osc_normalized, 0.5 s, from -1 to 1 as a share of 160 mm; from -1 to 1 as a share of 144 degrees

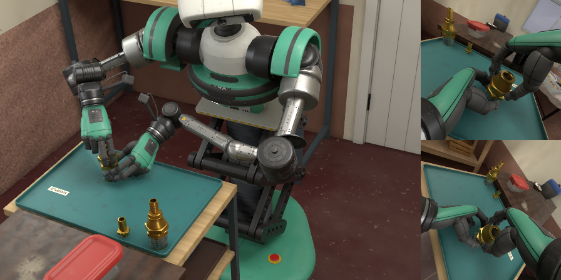R 491 -166 79, 0 0 -100, 76 65 0, 43, tips 15 16 124, 24 74 125, 6 74 125, -10 43 56, -22 41 51. L 487 -163 33, 46 -73 -50, -84 -54 1, 33, tips 16 -23 124, 24 -71 125, 6 -71 125, -10 -43 56, -22 -42 51. Base. Camera 1493 730 1019, -71 -41 -57, -47 88 -6

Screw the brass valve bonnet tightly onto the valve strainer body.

[-0.001, 0.007, 0.005, 0.003, 0.000, -0.388, 0.42, 0.000, 0.000, 0.000, 0.000, 0.000, 0.000, 0.000, 0.000, 0.000, 0.000, 0.000, 0.000, 0.000, 0.000, 0.000, 0.000, 0.000, 0.000, 0.000, 0.000, 0.000, 0.62, 0.000, 0.000, 0.000, 0.000, 0.000, 0.000, 0.000, 0.000, 0.000, 0.000, 0.000, 0.000, 0.000, 0.000, 0.000, 0.000, 0.000, 0.000]
